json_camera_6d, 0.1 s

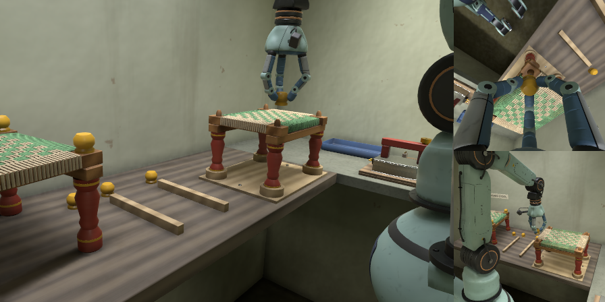R 127 -131 789, -5 97 26, -88 -16 45, 26, tips 0 -21 146, 18 11 146, -19 11 146. Base. Camera 322, 5 -97 -25
{"arm": {"position": [0.127, -0.131, 0.789], "rotation": [-0.475, 0.205, -0.856, -0.879, -0.162, 0.449], "gripper": 0.026, "thumb": [0.000, -0.021, 0.146], "index": [0.018, 0.011, 0.146], "middle": [-0.019, 0.011, 0.146]}, "base": [0.000, 0.000, 0.000]}

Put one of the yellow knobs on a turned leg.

{"arm": {"position": [0.125, -0.121, 0.794], "rotation": [-0.475, 0.195, -0.858, -0.878, -0.176, 0.446], "gripper": 0.011, "thumb": [0.000, -0.013, 0.142], "index": [0.007, 0.004, 0.141], "middle": [-0.007, 0.004, 0.141]}, "base": [0.000, 0.000, 0.000]}
